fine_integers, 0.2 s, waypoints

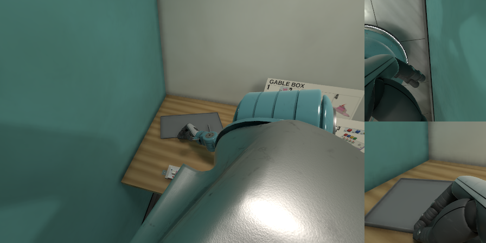R 359 -489 17, 64 30 -71, 50 -86 9, 0, tips 13 39 124, 17 47 123, 7 45 63. L 220 241 -22, 80 -56 -24, 21 -11 97, 96, tips 15 12 123, 21 -106 124, 4 -106 125. Base. Head -58 48. Camera 76 -65 696, 36 -57 -74, -85 -53 0
35872,-48914,1698,-26886,-7857,-11386,0,1274,3912,12400,1744,4713,12325,654,4480,6314,21995,24116,-2160,16372,8797,6589,9600,1517,1195,12311,2119,-10563,12425,409,-10616,12530,0,0,0,-10116,8364

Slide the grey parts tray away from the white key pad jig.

35898,-49192,1346,-26947,-7830,-11306,0,1739,5948,11615,2021,3387,11687,656,4463,6314,22027,24048,-2139,16384,8799,6591,9600,1513,1193,12311,2122,-10561,12426,409,-10614,12531,2,-3,0,-10089,8360
